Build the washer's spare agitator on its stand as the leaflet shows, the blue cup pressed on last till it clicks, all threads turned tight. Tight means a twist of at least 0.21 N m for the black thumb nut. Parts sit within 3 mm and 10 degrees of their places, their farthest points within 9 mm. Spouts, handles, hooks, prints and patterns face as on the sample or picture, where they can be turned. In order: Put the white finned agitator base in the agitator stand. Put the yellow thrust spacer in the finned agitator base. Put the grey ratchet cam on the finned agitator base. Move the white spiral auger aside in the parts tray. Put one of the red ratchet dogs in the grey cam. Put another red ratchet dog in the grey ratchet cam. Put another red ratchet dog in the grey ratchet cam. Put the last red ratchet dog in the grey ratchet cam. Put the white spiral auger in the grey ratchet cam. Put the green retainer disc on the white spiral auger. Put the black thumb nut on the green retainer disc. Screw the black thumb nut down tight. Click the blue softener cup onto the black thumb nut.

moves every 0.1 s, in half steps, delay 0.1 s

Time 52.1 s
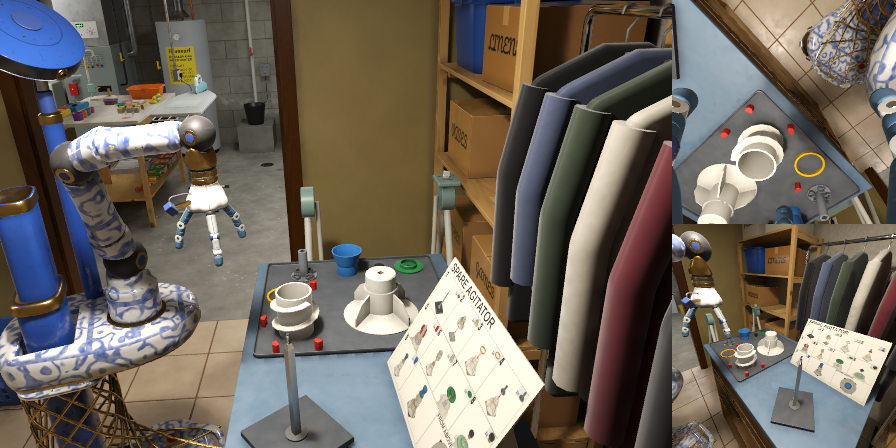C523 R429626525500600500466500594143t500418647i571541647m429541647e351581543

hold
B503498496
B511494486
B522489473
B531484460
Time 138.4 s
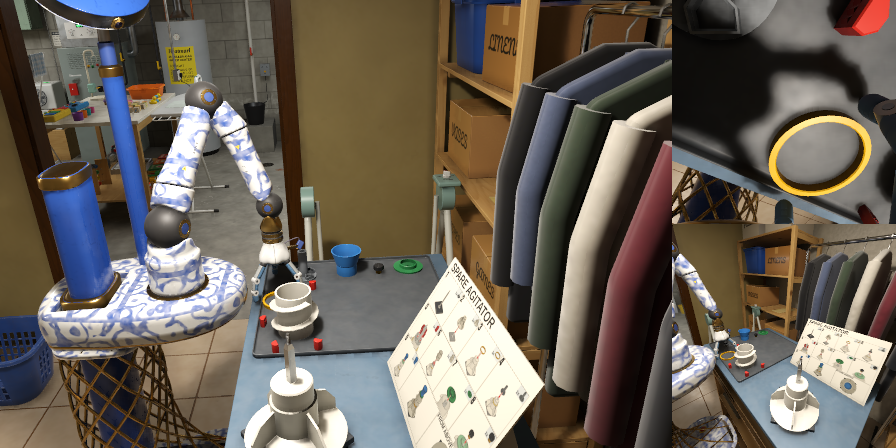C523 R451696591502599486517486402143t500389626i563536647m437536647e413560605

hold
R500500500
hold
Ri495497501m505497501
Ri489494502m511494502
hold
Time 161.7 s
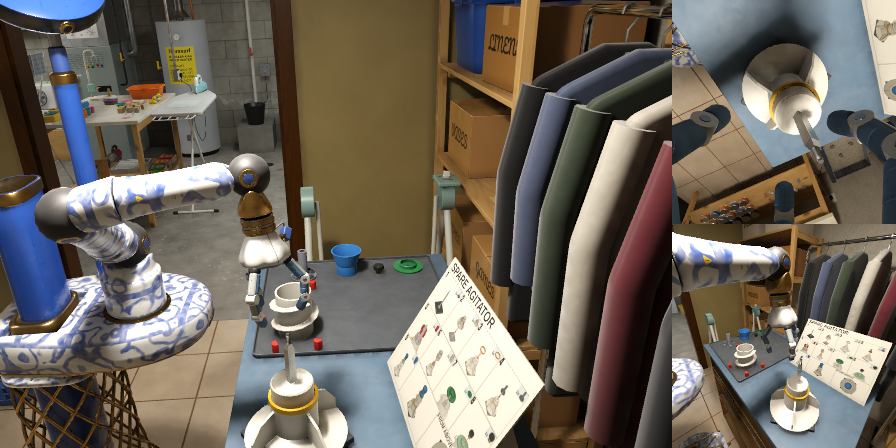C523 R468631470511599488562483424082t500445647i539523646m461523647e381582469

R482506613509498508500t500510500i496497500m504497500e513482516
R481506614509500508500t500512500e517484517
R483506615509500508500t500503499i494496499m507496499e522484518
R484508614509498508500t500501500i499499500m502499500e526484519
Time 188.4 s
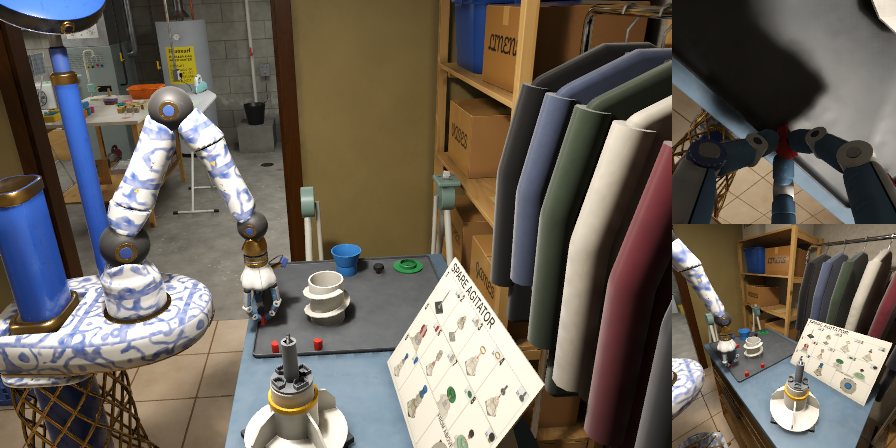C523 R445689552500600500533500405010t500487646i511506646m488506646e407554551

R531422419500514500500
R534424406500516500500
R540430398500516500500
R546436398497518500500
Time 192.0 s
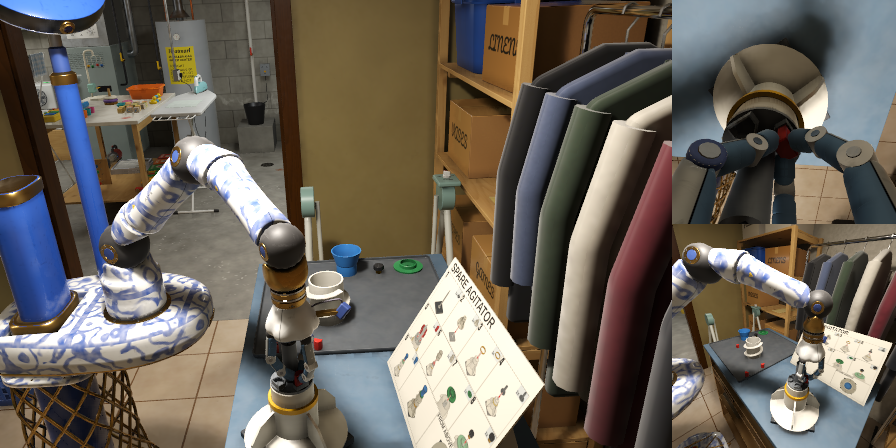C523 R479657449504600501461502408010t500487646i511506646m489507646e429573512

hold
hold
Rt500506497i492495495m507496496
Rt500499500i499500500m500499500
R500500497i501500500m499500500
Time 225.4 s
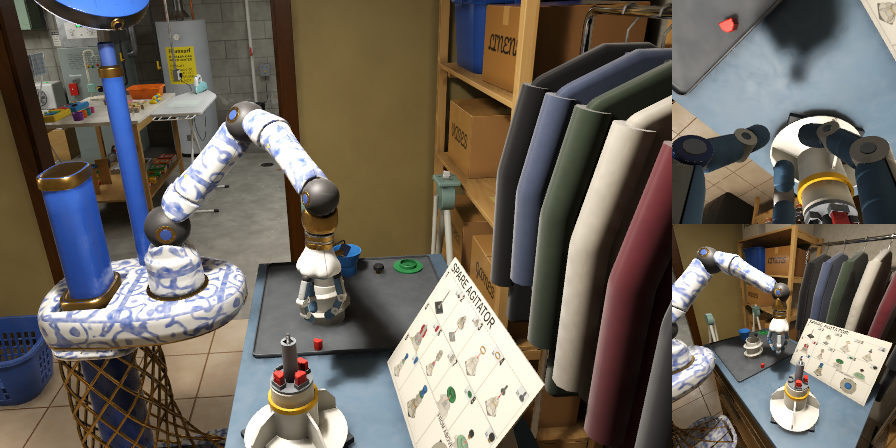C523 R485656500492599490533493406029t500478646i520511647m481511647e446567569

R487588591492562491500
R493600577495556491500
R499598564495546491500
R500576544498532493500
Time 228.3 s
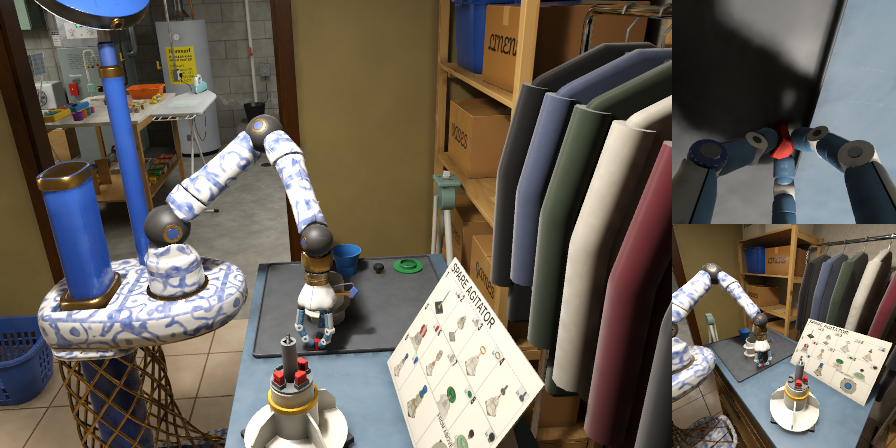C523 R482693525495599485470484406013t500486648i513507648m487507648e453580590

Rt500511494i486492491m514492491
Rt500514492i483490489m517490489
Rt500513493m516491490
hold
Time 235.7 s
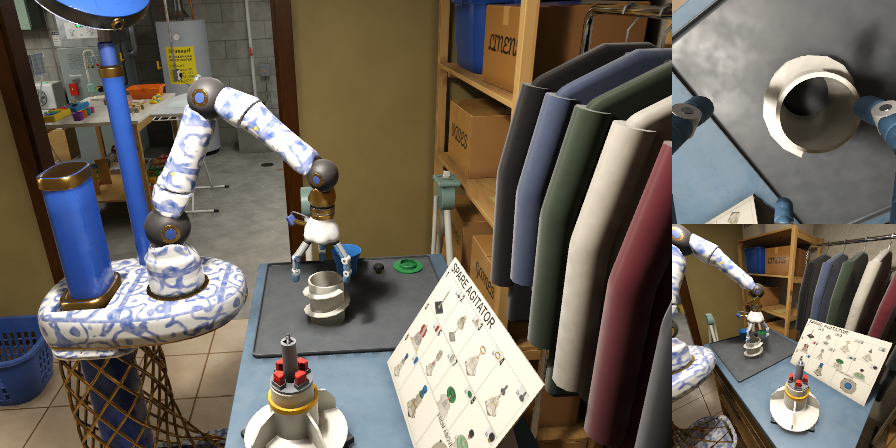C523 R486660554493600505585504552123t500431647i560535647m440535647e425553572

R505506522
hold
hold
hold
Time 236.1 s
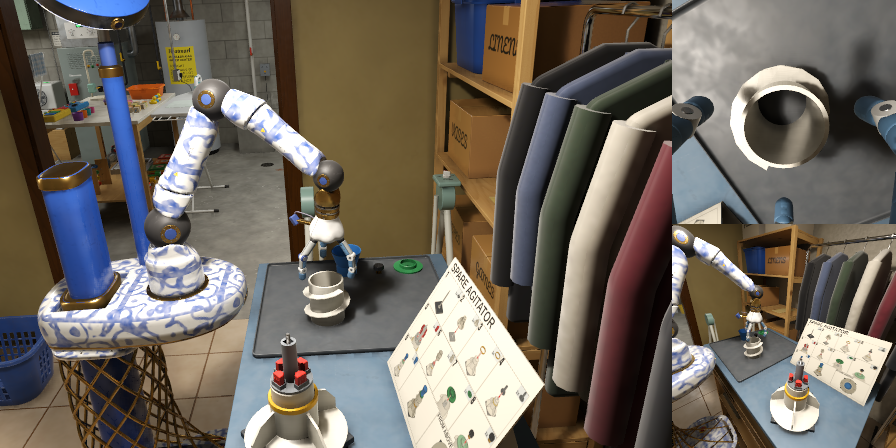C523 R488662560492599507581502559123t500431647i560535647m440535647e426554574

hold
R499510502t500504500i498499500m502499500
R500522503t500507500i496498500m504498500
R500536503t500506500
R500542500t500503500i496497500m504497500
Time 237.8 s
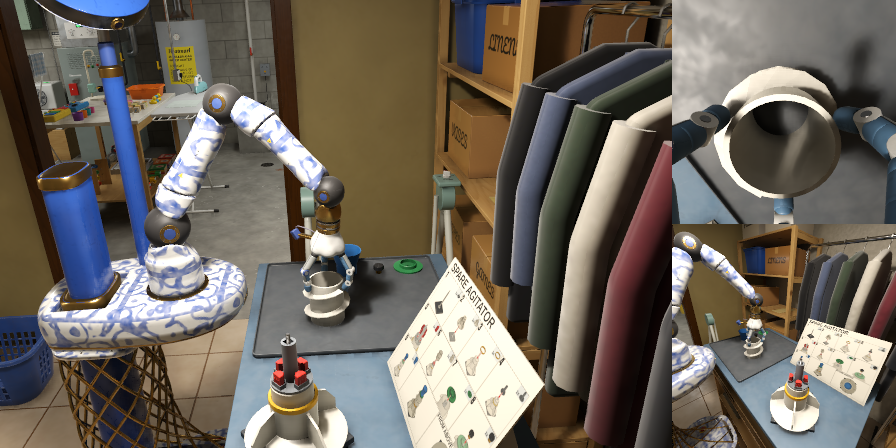C523 R488672561492599507581502559089t500445646i545525647m456525647e432557575

Rt500499500i499500500m501500500
Rt500508500i486492499m512493499
Rt500517498i475485495m523486495
Rt500524497i469482492m530482492
Rt500524496
Ri471484492
R500496500
R498482499
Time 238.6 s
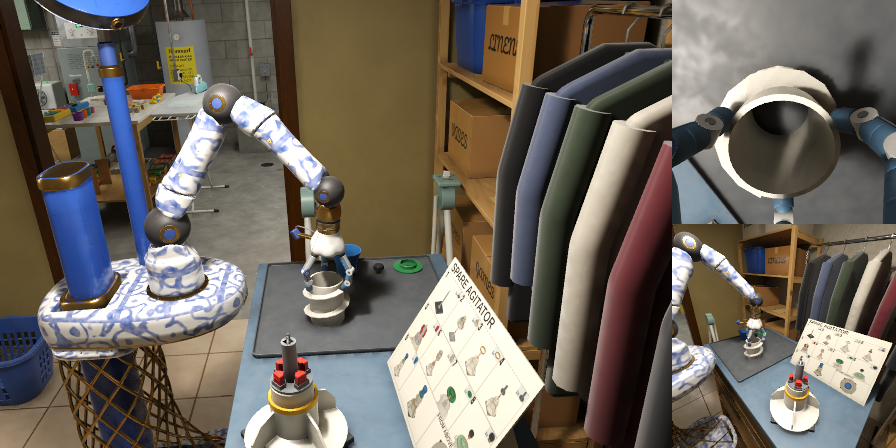C523 R488672561492599507581502559085t500448646i543524646m458524646e432557575

R498464493498504499500
R496446471498516499500
R492434444496534499500
R490428414494550498500
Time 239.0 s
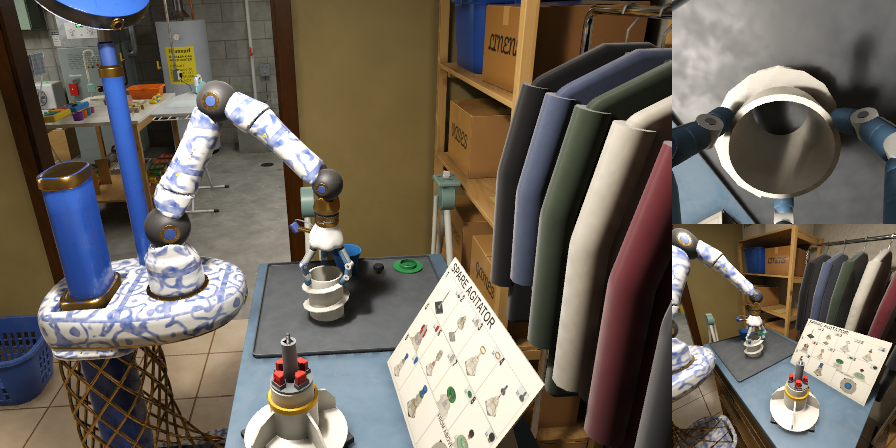C523 R487665559493600507583502555085t500448646i543524646m458524646e428555573

R487426399493560496500
R485428392493566496500e474488481
R487428390494566498500
R488428392494566498500
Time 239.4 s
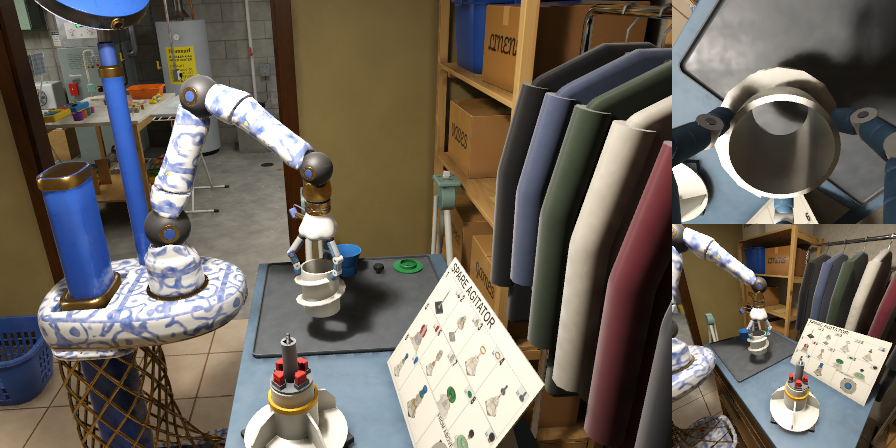C523 R485650539498600504599501517085t500448646i543524646m458524646e420551568

R487428390494566495500
R485428392495566493500
R485428392497566495500
R487428390497566495500
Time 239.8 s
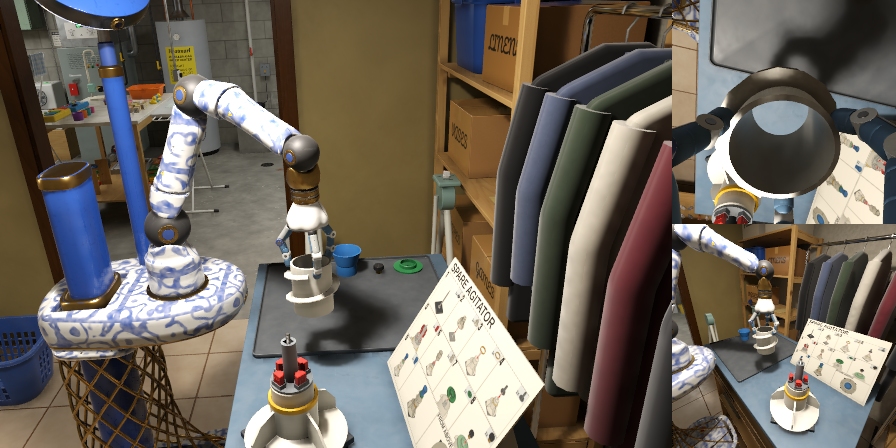C523 R482635516503600501595498469085t500448646i543524646m458524646e418550564

R488428392498566493500
R487428393498564493500
R487428393499564492500
R488430392499566492500
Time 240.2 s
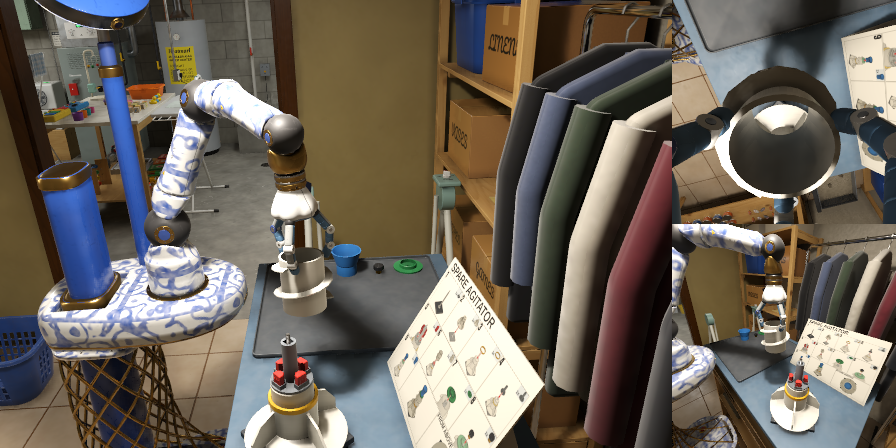C523 R479620494506600498570494429085t500448646i543524646m458524646e425553559

R485430392500566490500
R487436393500566490500
R487450396503566490500
R491492407506566492500e532548417
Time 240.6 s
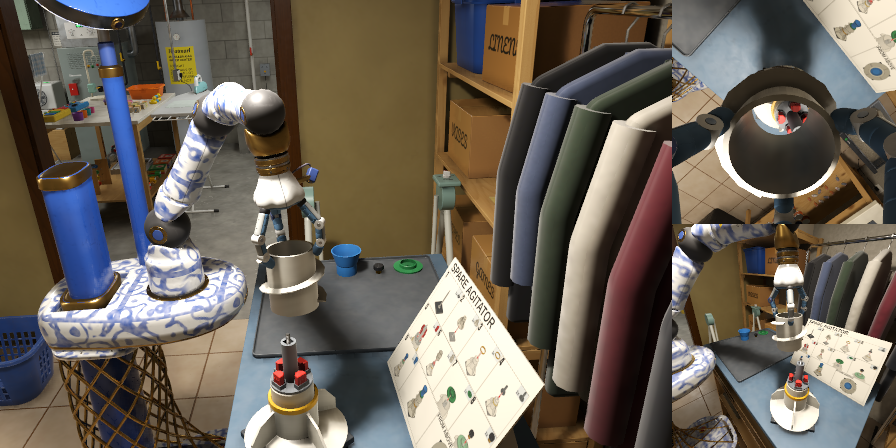C523 R477606471511599494528492404085t500448646i543524646m458524646e433560545

R494536422509562495500e529548433
R498576449510552498500
R499596473510538500500
R500582490509524502500
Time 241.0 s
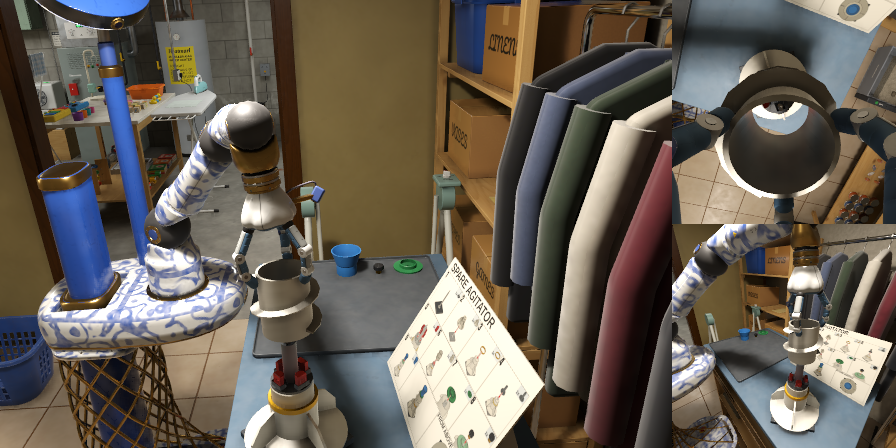C523 R475611454512599496484498401085t500448646i543524646m458524646e439569531

R500554497506512502500
R500524500502504501500
R500506503i470485492m530484492
hold
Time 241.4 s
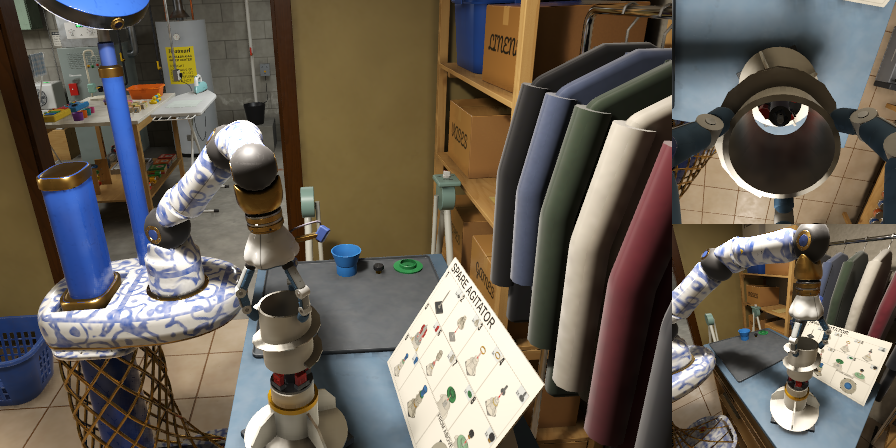C523 R474624453510599499473502404085t500448646i543524646m458524646e442572530

hold
hold
hold
R500512500500502500500
R499526502
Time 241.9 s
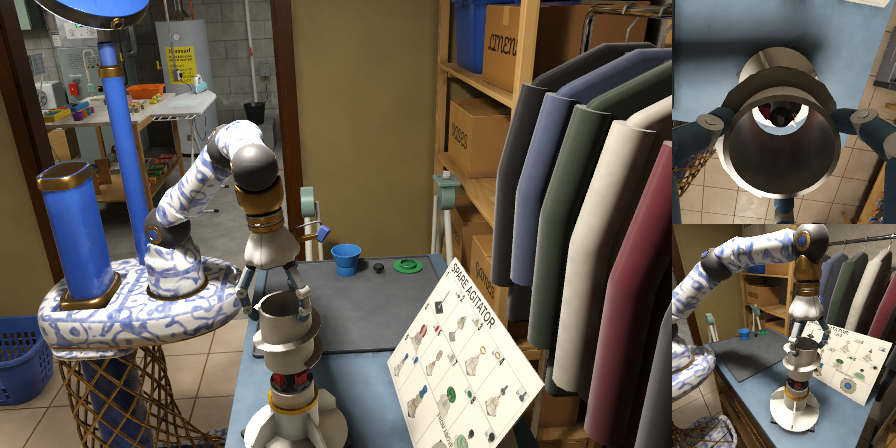C523 R475624453510599499473502404085t500448646i543525646m458525646e442572531

R499538502
R500544500
R500540500
R500530500
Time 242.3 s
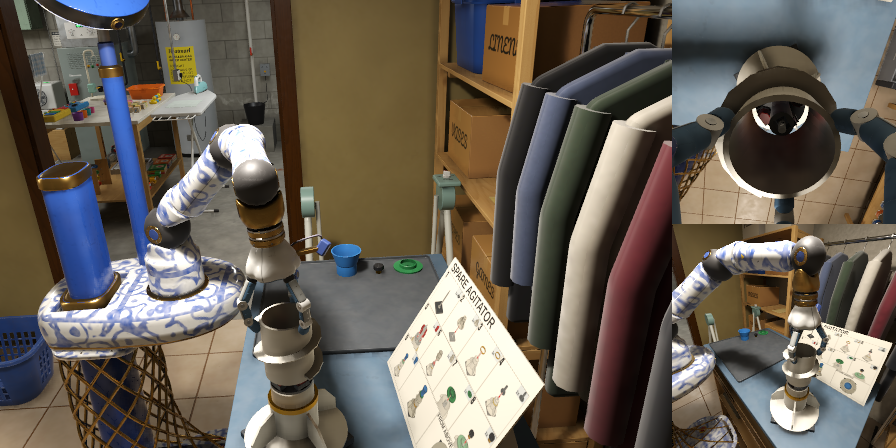C523 R474632453510599499472502404085t500448646i543525646m458525646e444573532

R500524500
R500524500e512510502
R500530500
R500532500
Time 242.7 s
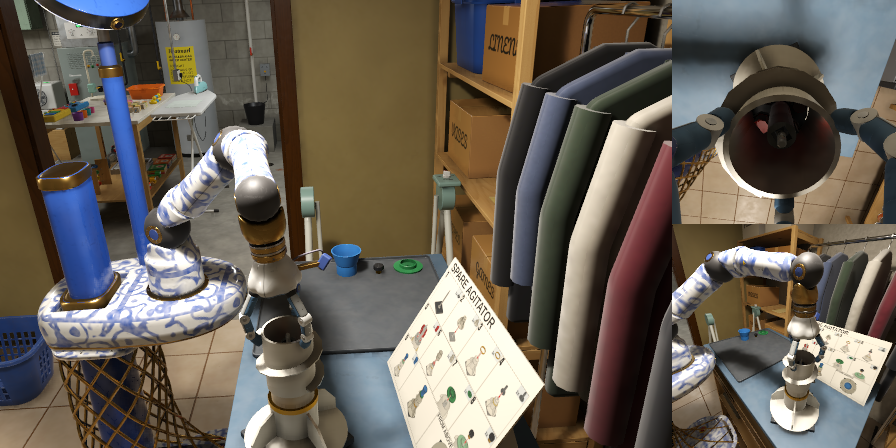C523 R474638453510599499472502404085t500448646i543525646m458525646e445574532

R500528500
R500520500
R499510502
hold
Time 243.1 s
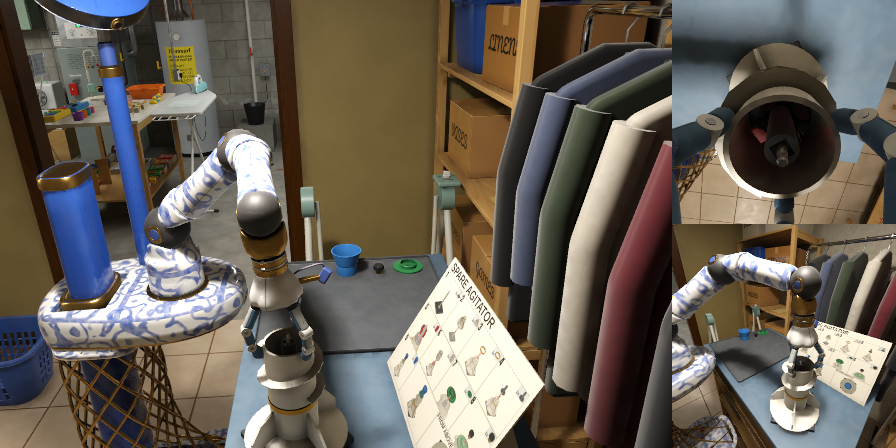C523 R474644453510599499472502404085t500448646i543525646m458525646e447575533

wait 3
R500502500t500517498i477488495m523487495
Rt500506499i492496499m508495499
Rt500499500i501500500m499500500
R500500500t500499500i501501500m499501500
R500488500t500498500i501501500m499501500
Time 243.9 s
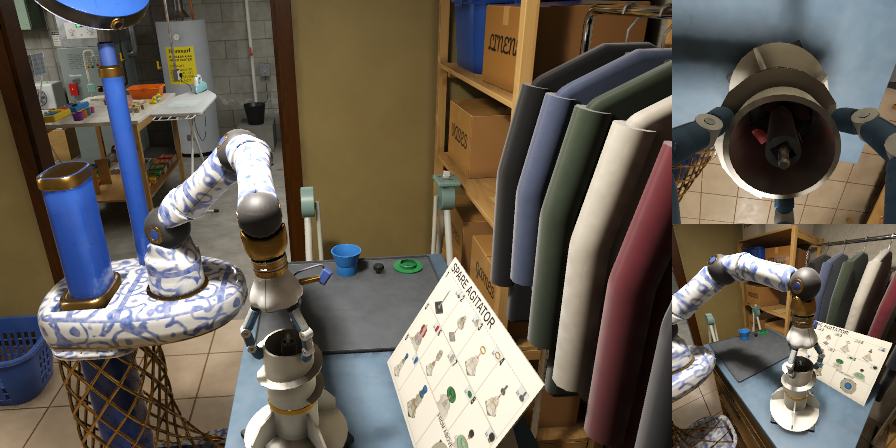C523 R474644453510599499472502404087t500447646i544525646m457525646e447575533

R500476500t500498500i501501500m498501500
R500470500t500495500i505503500m494503500
R500472500t500494500i506504500m493504500
R500482500t500497500
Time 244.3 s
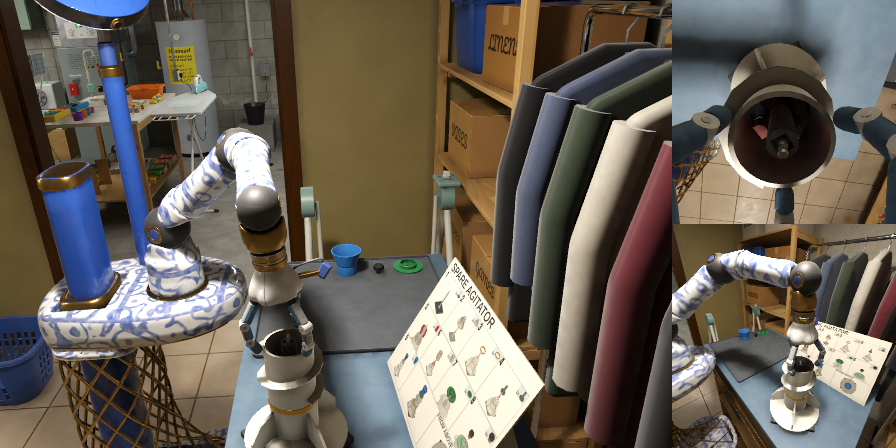C523 R474641453510599499472502404093t500444646i546526646m454527646e446574533

Rm497501500
hold
hold
Rt500493500i493496500m507496500
Rt500497501
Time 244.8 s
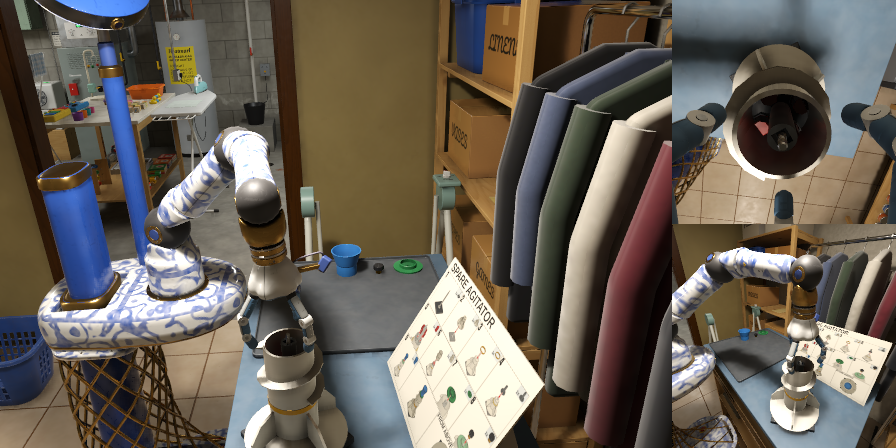C523 R474638453510599499472502404103t500441646i551530646m449529647e445574533

Rt500487498
Rt500481495i497498500
Rt500481494
Rt500483494
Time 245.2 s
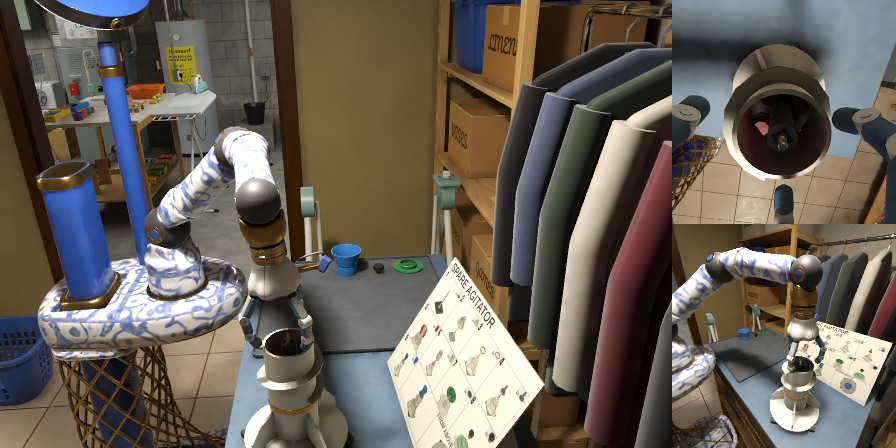C523 R474638453510599499472502404104t500424644i544526646m455526646e445574533

Rt500488496
Rt500491497
Rt500493498
Rt500494498
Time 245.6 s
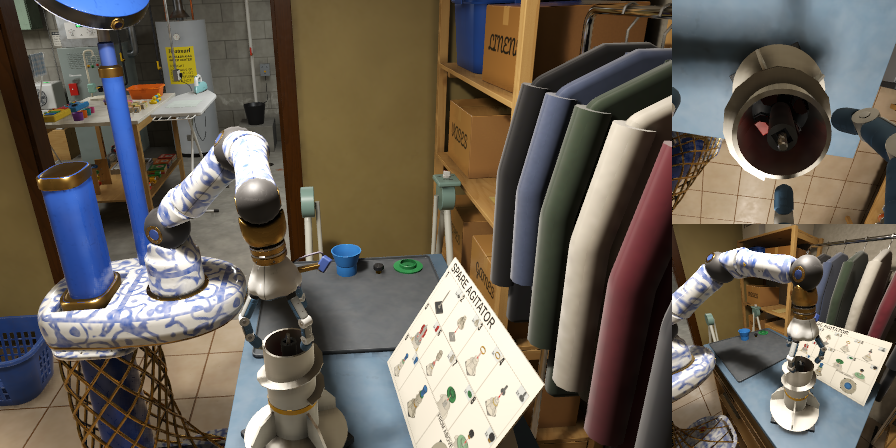C523 R474638453510599499472502404113t500409639i544525646m455526647e445574533

Rt500494498
Rt500494497
R500498503t500494497
R506492515500494500500t500494497
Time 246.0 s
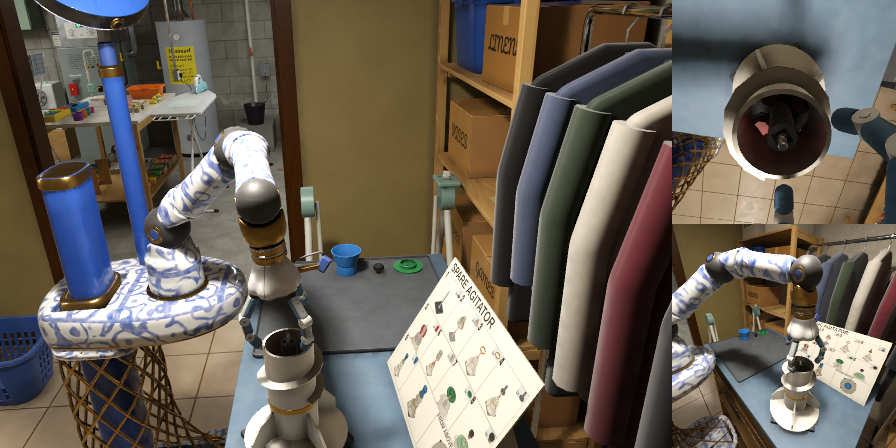C523 R474638454510599499472502404118t500401636i544525646m455526647e445574533

R513484531500484500500t500495497
R524470562500472500500t500495497
R536458589497460500500t500495497
R542450607497452500500t500496497e482460576
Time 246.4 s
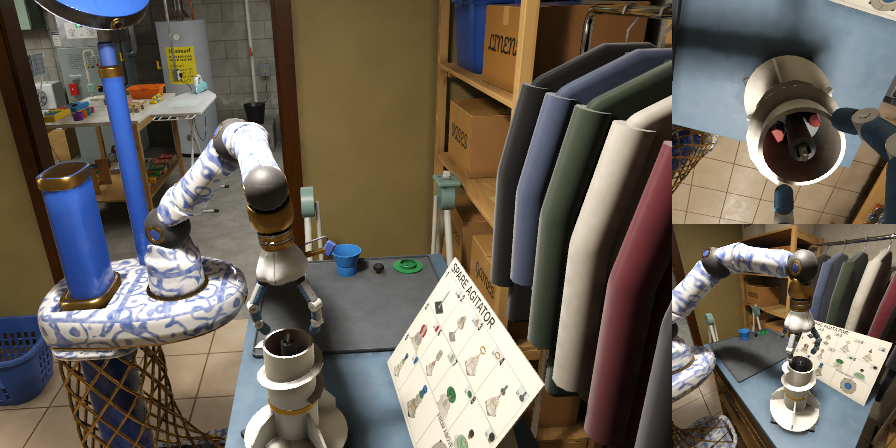C523 R478634462511599500486501401123t500395632i544525646m455526647e444570538

R545450612497448500500t500496497
R545458615499448502500t500496496
R547470619499446502500t500496496
R550488622497444500500
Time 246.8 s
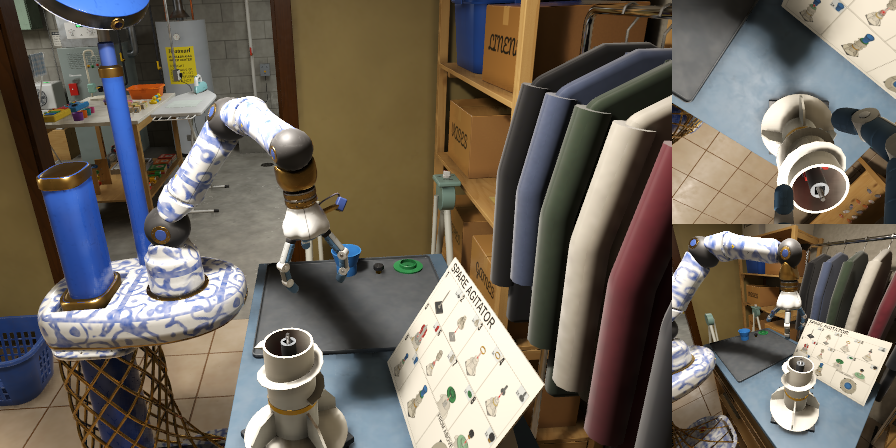C523 R488624486510599501523499403127t500389628i544525646m455526647e439562553

R550506622498444499500t500500499
R547528619498446499500
R545542615498448499500e493496543
R546552613498448499500
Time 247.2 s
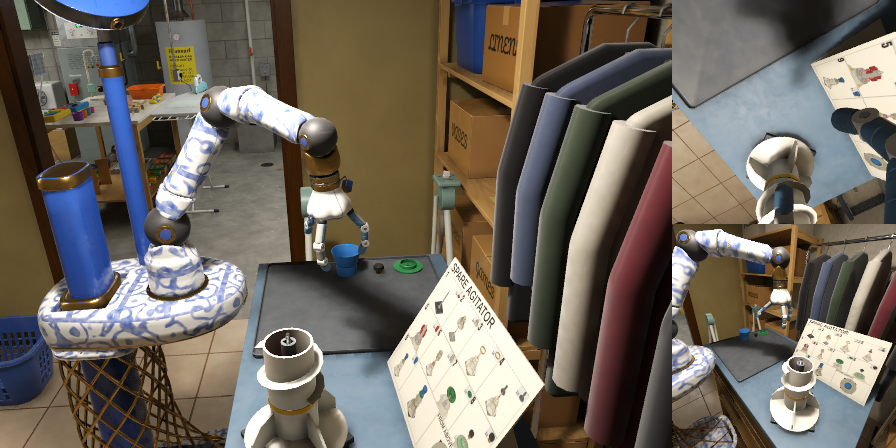C523 R498627511510599503560496420127t500388626i544525646m455526647e433557564

R546558611498448499500
R545560609498450499500
R545560609498450499500
R546560611497450497500
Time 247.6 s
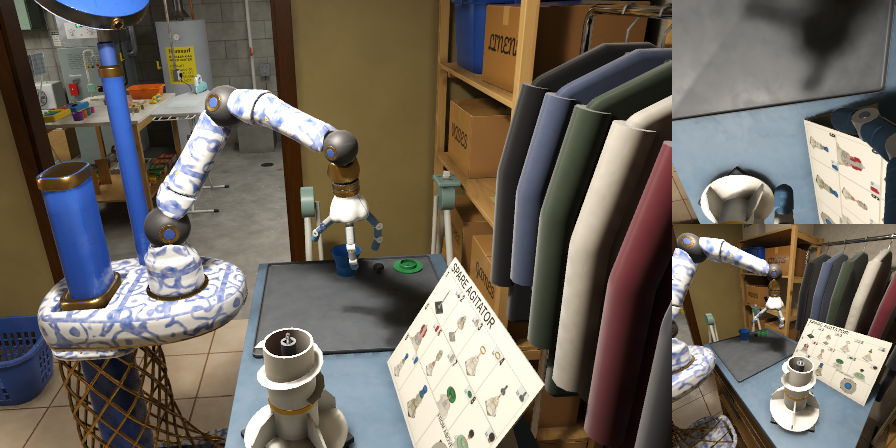C523 R508639535509599504585495447127t500388626i544525646m455526647e434558572

R546558611498450496500
R545558612498450496500
R545558612498450496500
R545560609498450496500e534536538
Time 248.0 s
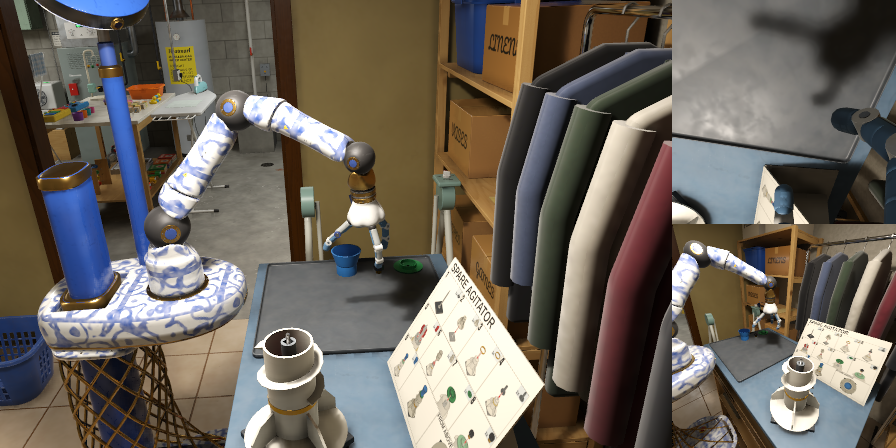C523 R518652558509599505598492481127t500388626i544525646m455526647e438562578

R545560609498450496500e535542539
R545560609498448496500e536546535
R545558609498450496500e537548533
R545558609499450494500e539554532
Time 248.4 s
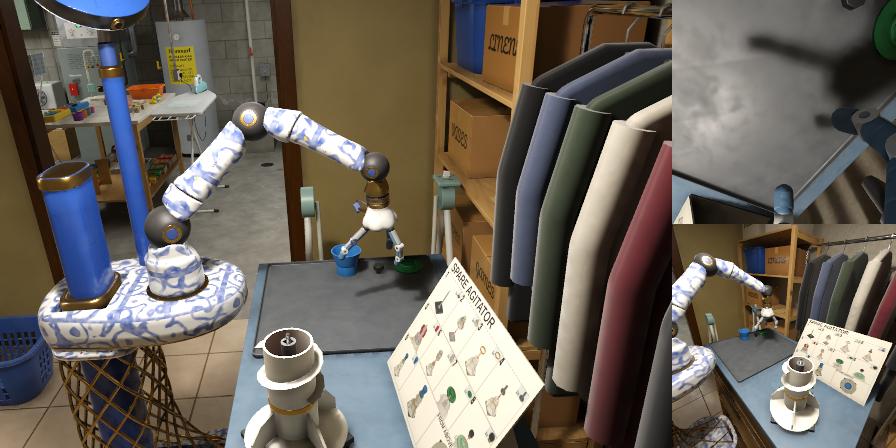C523 R527665581508599507598491518127t500388626i544525646m455526647e446571586

R545558612499450494500e539560532
R546560611499450494500e541570532
R546558608499450494500
R544556604498452493500
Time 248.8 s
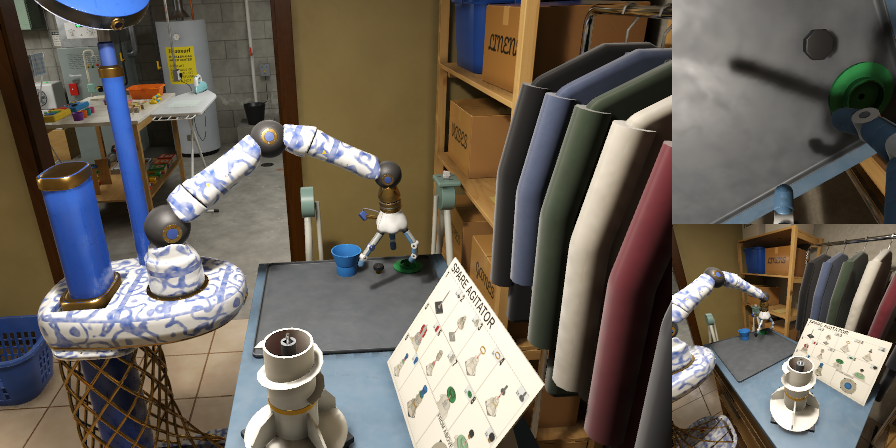C523 R537677604508599509585489552127t500388626i544525646m455526647e454584593

R540552596498456493500
R530540574499466494500
R520526545501478496500
R510510519501490498500
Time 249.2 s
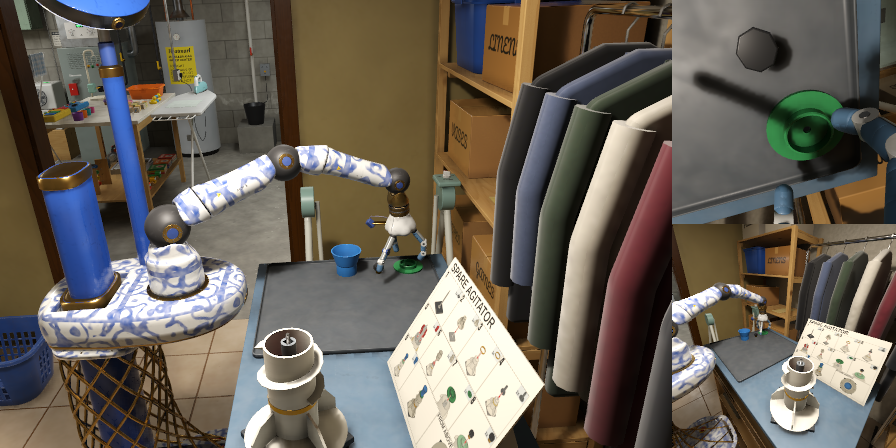C523 R544687622508599510566487574127t500388626i544525646m455526647e462602598

hold
hold
R500498500
hold
R500502500
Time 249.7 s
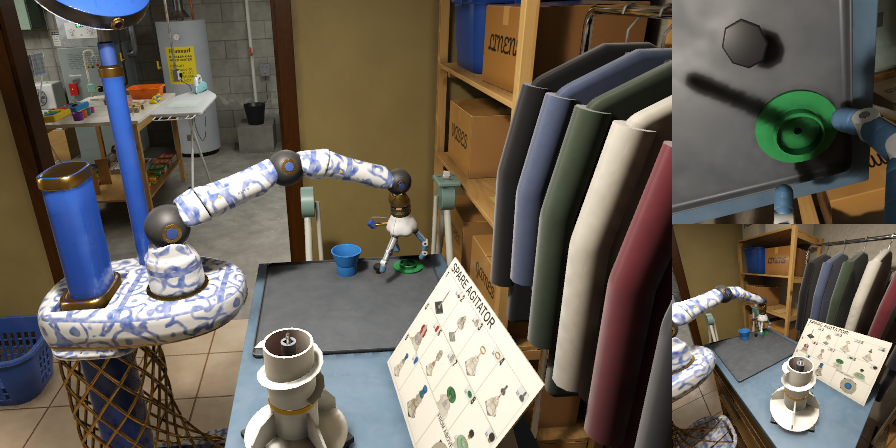C523 R545688624508599510564487576127t500388626i544525646m455526647e463605598

R500508500
R500518500
R502528501
R502532501501500498500
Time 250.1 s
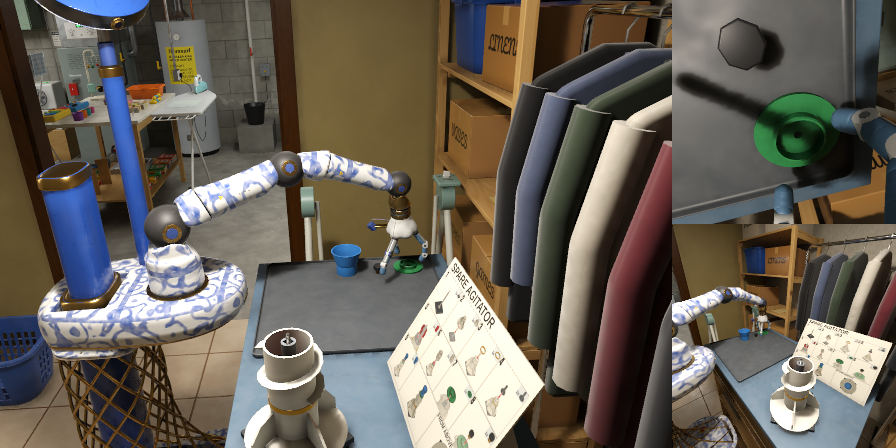C523 R545691624508599510564487576127t500388626i544525646m455526647e463606598

R500526500
R498520499
hold
hold
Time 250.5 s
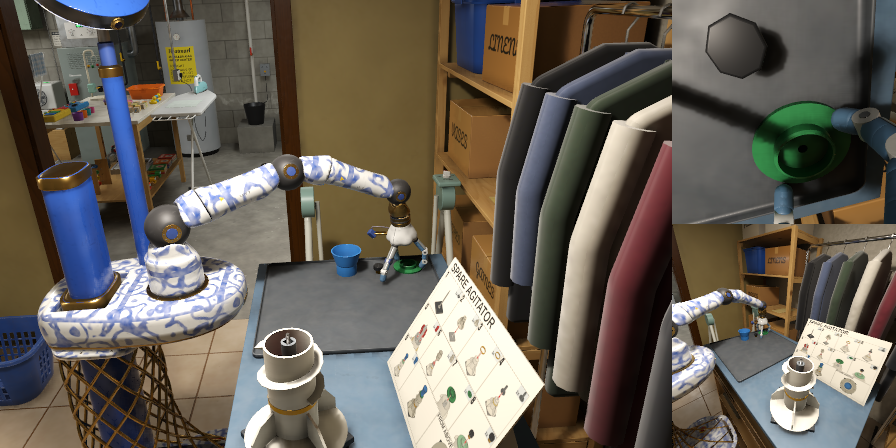C523 R545696624509599511564486575127t500388626i544525646m455526647e464609598

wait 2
R500500500
Ri490494500m510494500
Ri492495501m509495501
Ri492495501m508495501
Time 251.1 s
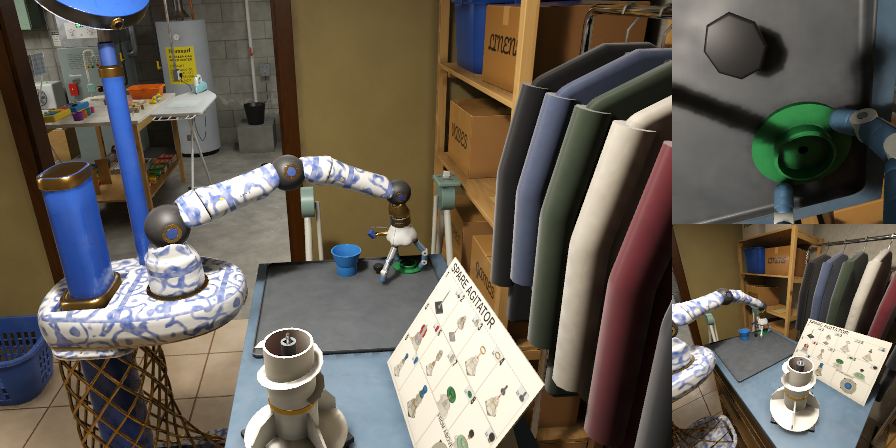C523 R545696624509599511564486575121t500388626i540523647m459523647e464609598

Ri493496502m508496501
Ri494496502m508495500
Ri493496501m509495500
Ri492495500m509495499
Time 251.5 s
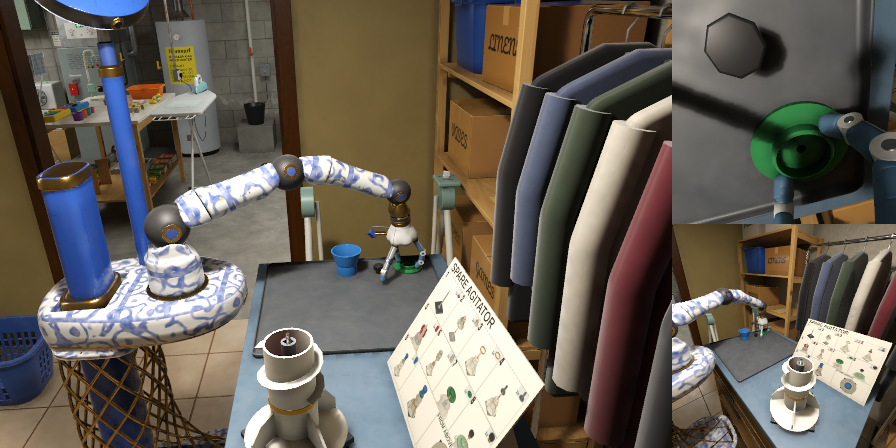C523 R545696624509599511564486575110t500388626i534520649m467518648e464609598

R500504500m510496499
Ri493497500m511497499
hold
hold
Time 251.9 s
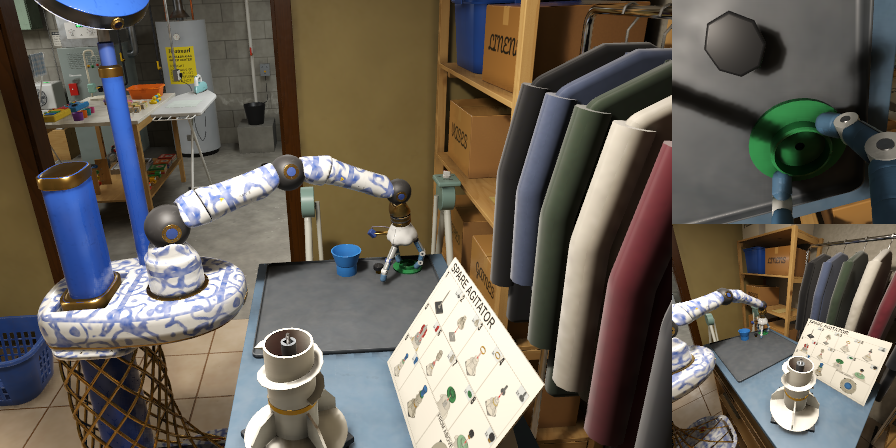C523 R545695624509599512564485575108t500388626i534518649m469516649e464609598

Rm509499498
hold
R498498499
R498482499
R492462481
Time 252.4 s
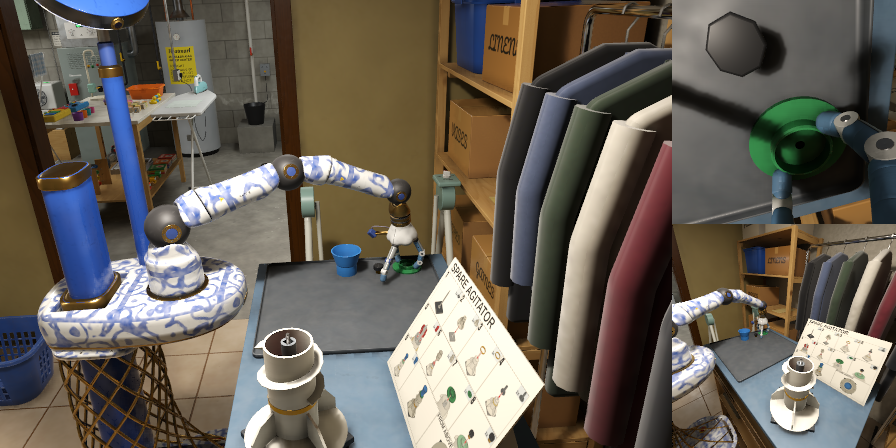C523 R545695624509599511564486575107t500388626i535518650m470515649e464608598

R479446449498504499500
R467444418500508500500
R456450399499510502500e463406472
R454456389499510502500e461414468
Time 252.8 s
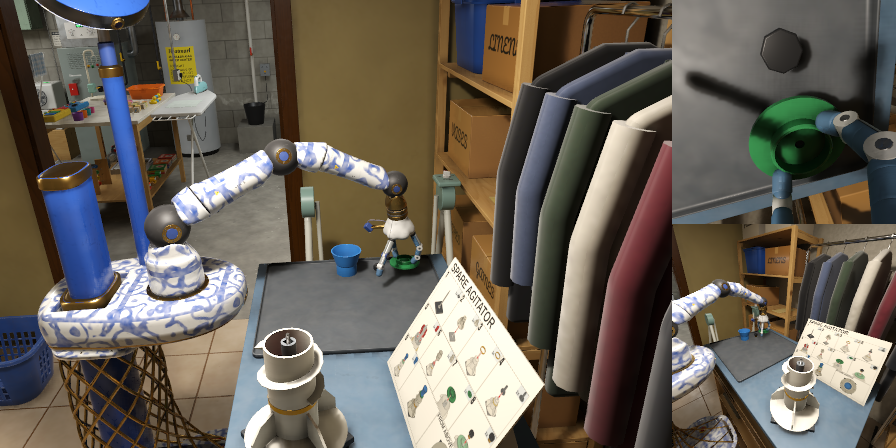C523 R541686615510599511566485574107t500388626i535518650m471515649e460595595

R454456387499510502500
R452456385499510502500
R452458385499510502500
R454458387499510502500
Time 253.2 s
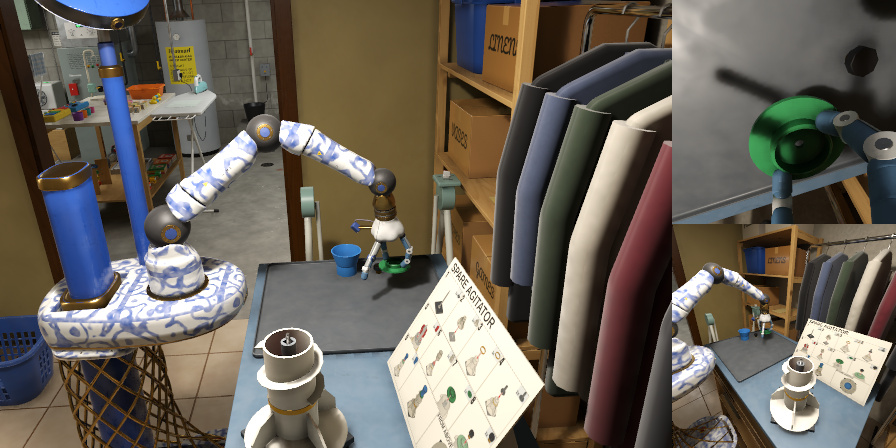C523 R531677592510599510571486569107t500388626i535518650m471515649e452578587

R454458387499510502500
R454458387499510502500
R452458385499510502500e466464459
R453458384500510503500e468468460
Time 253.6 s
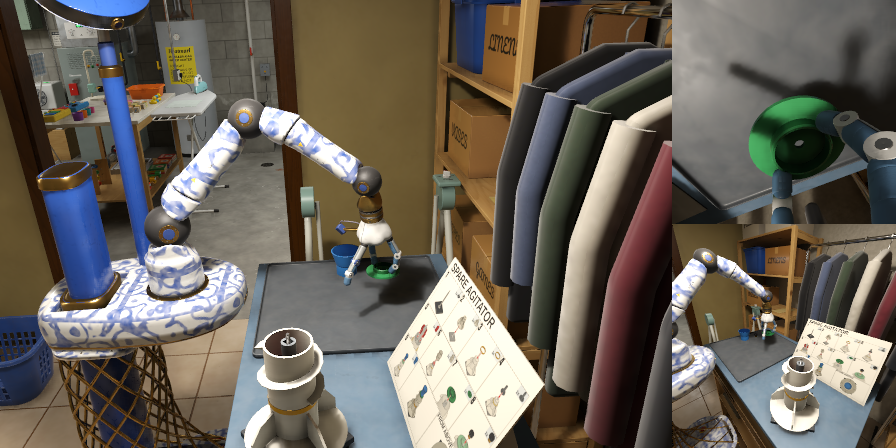C523 R521668569511599509576485564107t500388626i535518650m471515648e444566577

R455458385499510502500
R454456387499510502500
R452458388499510502500
R452458388499510502500
